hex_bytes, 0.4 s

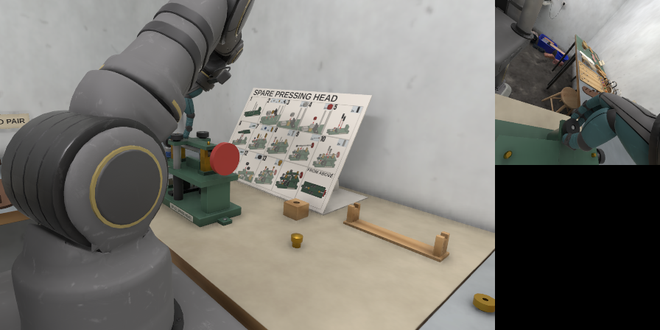R -152 123 727, 0 100 0, -99 0 -17, 24, tips 13 21 105, 18 58 106, 3 57 105. Base. Camera 1117, 1 25 97, 100 -3 0

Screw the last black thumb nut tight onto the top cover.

7FC7FD802800800800F03870A446217F567E6FC80E75A787800800800
